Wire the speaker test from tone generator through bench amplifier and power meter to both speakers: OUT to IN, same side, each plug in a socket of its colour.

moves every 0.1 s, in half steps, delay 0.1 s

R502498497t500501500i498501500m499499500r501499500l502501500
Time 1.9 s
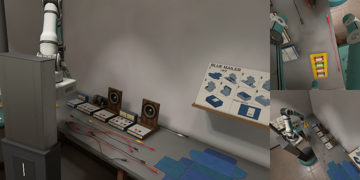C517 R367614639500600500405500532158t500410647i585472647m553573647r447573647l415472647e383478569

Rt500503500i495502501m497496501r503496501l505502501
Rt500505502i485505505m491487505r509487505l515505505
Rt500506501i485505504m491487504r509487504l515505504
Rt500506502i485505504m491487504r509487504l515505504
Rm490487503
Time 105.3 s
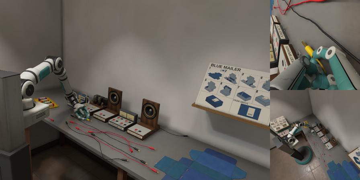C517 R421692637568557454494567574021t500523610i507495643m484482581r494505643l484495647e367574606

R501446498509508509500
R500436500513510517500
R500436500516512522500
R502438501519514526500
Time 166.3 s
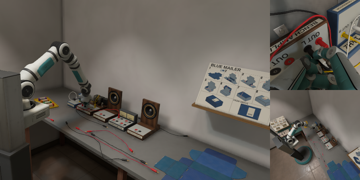C517 R407676679485580558539451578022t500524609i507496642m484482581r493506643l484495647e387547586

Rr510493493
hold
Ri506498500r496505500
hold
Ri506498500
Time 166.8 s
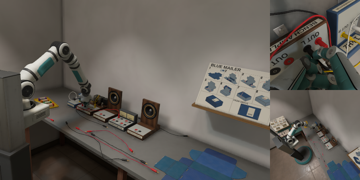C517 R407675680485580558539451578023t500524609i508496642m484482581r492507642l484495647e387546586

Ri507498501r496506501
Ri506499502r497505502
Ri504499502r499503502
Rr500501501
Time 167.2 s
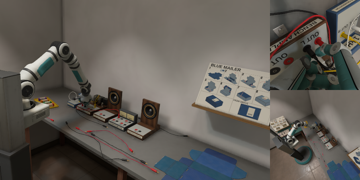C517 R407675680485580558539451578028t500524610i516494643m484482581r488514644l484495647e387546586

Ri500500501
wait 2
R503494490499500502500i499501501r501499501
R503488478i499501502r502499502
R502478462496498502500
R497468446490494503500i499501501
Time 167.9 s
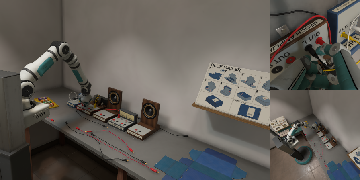C517 R408674678484580557540452578028t500524609i516494645m484482582r488514645l484495647e387545584

R489460433485486504500
R482458426480478503500r501500500
R485462425476474503500
R491466427471476499500
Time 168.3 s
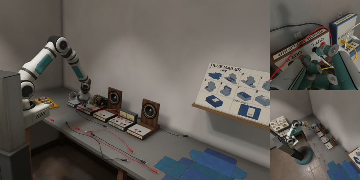C517 R405667664477585547533461586027t500524610i516495646m484482581r490513646l484495647e385536577

R503472431467478494500
R517478436467480491500
R529484442468482487500
R537488445466484483500
